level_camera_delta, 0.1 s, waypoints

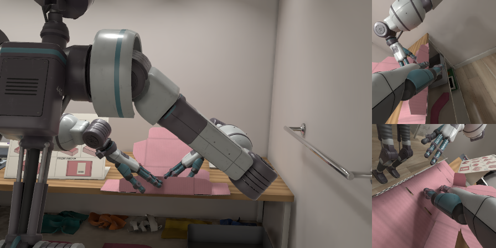R 54 525 1533, 11 97 23, -98 14 -12, 58, tips 89 108 107, 45 179 116, 7 193 122. L -214 503 1342, -10 99 14, -95 -5 -32, 59, tips 89 -108 107, 47 -181 115, 14 -194 120. Base. Camera 1329, 1 17 98, 100 -3 0

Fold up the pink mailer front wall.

R505511500501501489486t500500500i501490511m504496505 L501515525500497500503t500499500i501500499m491494489 B500500500
